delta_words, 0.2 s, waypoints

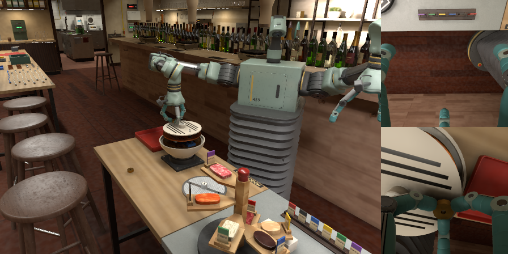R -71 456 1195, 0 100 0, -32 0 95, 22, tips 0 -20 131, 16 9 131, -17 8 132. L 482 270 705, 0 100 0, -89 0 46, 142, tips 0 82 147, 71 -41 147, -71 -41 147. Base. Camera 1411, 0 37 93, 100 0 0

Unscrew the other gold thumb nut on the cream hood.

R left 1 up 1 ccw 38 close 15t500506497i492495494m509495494 L right 0 B500500500
